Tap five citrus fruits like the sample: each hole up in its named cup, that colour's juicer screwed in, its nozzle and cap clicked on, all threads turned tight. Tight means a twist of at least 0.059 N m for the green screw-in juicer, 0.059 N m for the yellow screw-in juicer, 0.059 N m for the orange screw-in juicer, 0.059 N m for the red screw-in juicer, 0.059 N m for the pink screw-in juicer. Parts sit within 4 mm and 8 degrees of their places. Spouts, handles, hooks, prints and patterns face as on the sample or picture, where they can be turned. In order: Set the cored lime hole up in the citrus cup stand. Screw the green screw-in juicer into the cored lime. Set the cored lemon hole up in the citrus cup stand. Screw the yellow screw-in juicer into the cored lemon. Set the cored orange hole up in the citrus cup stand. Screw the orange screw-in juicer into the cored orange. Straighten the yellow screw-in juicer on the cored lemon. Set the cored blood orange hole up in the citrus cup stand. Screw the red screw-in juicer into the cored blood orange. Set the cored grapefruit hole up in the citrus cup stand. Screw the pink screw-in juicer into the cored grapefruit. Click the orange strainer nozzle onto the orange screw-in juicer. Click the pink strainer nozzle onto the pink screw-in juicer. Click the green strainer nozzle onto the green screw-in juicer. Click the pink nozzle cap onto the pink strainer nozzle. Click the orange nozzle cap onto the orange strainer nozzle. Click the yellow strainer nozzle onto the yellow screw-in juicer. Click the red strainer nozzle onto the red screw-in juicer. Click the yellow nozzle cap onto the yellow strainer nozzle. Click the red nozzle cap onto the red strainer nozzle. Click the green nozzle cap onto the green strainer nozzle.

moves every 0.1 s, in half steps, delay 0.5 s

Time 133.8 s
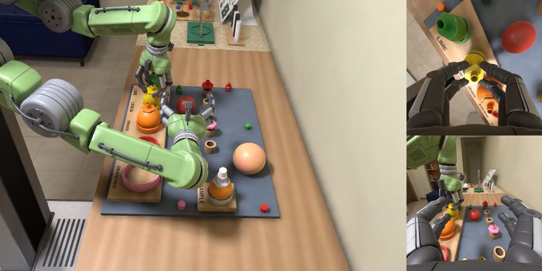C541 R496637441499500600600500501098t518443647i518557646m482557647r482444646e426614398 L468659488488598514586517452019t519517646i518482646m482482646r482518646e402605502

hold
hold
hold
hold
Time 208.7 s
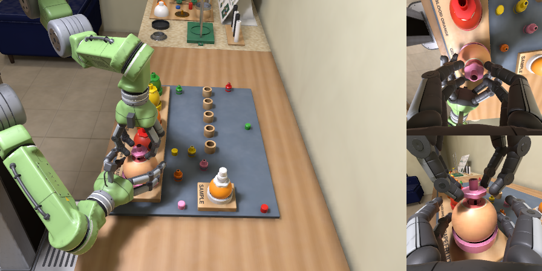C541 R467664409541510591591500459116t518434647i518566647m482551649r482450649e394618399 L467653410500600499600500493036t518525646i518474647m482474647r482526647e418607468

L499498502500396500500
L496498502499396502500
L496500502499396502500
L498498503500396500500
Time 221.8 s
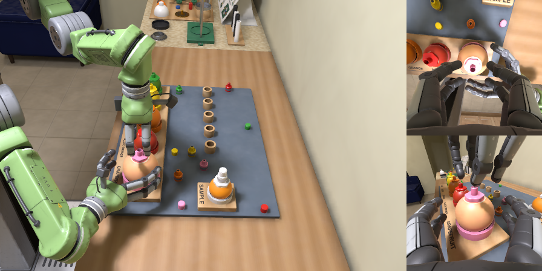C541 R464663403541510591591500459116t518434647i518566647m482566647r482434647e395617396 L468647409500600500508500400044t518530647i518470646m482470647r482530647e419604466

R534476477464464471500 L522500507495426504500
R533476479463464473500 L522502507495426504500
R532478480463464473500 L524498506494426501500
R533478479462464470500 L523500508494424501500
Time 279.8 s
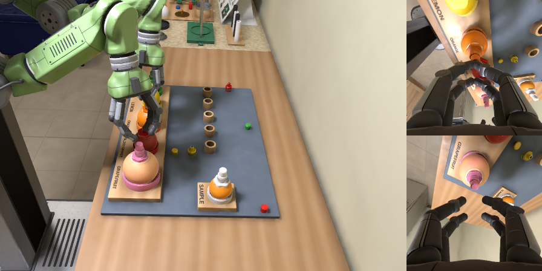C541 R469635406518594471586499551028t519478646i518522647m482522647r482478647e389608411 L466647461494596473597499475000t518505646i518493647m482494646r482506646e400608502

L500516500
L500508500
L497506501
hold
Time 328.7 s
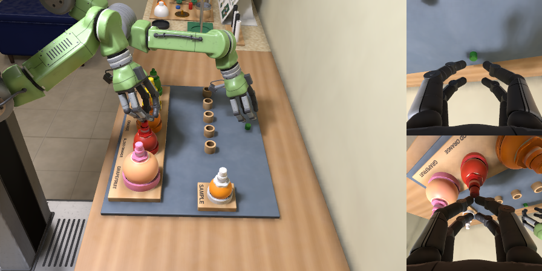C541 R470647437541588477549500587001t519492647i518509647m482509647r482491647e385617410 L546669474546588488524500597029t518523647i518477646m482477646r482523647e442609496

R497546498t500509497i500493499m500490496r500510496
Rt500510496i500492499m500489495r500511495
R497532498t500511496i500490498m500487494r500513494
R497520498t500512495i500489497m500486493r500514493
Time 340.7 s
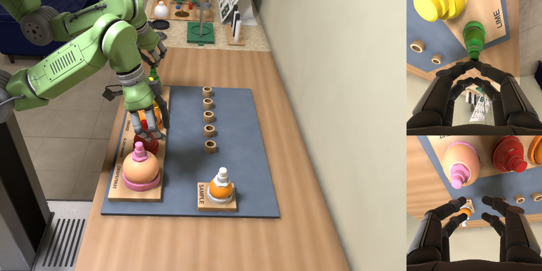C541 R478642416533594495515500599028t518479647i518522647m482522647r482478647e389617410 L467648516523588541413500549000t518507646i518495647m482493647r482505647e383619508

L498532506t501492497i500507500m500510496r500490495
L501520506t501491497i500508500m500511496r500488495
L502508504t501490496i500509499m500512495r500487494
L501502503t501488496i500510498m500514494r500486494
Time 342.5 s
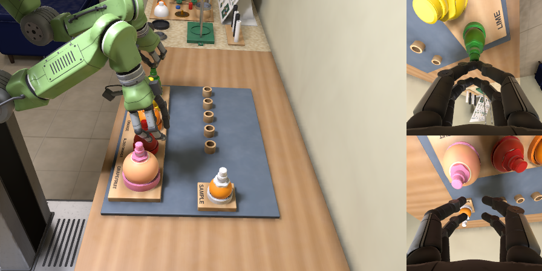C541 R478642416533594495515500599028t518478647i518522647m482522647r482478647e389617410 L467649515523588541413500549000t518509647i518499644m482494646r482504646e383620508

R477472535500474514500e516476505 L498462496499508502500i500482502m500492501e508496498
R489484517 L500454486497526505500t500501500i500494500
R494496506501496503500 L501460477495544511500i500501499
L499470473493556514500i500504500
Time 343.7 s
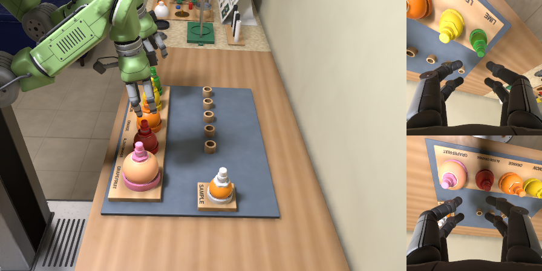C541 R470632429517598503481500598042t518471647i518529647m482529647r482471647e393607412 L468637507528594521452495588042t518529646i518470647m482471647r482529646e385617508

L500490481496536509500
L498494489498520503500
hold
hold
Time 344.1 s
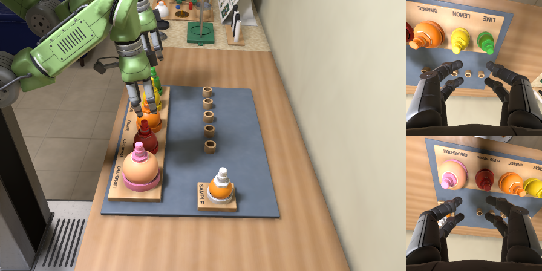C541 R470632429517598503481500598042t518471647i518529647m482529647r482471647e393607412 L469634501524597506488497599042t518529646i518471647m482471647r482529646e388613507

L497500501500500500500
hold
hold
hold
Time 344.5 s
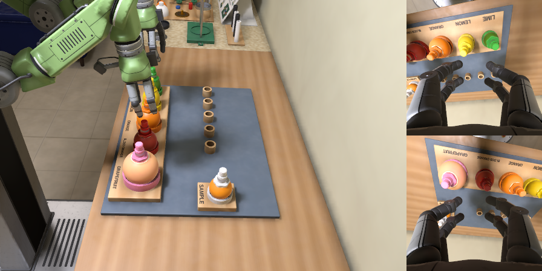C541 R470632429517598503481500598042t518471647i518529647m482529647r482471647e393607412 L469632497517598497516500599042t518529646i518471647m482471647r482529646e392608507

hold
hold
hold
hold
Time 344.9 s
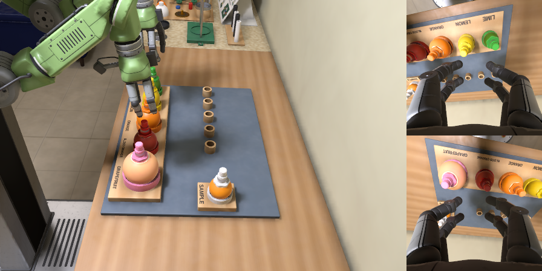C541 R470632429517598503481500598042t518471647i518529647m482529647r482471647e393607412 L469632497517598497517500599042t518529646i518471647m482471647r482529646e392608507

hold
hold
hold
hold
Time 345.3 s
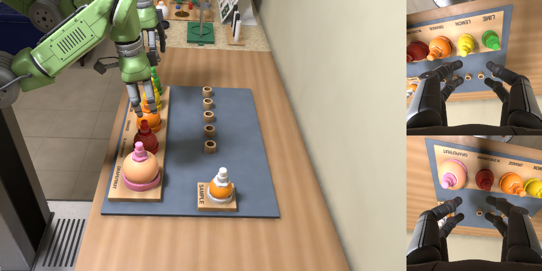C541 R470632429517598503481500598042t518471647i518529647m482529647r482471647e393607412 L469632497517598497516500599042t518529646i518471647m482471647r482529646e392608507

done
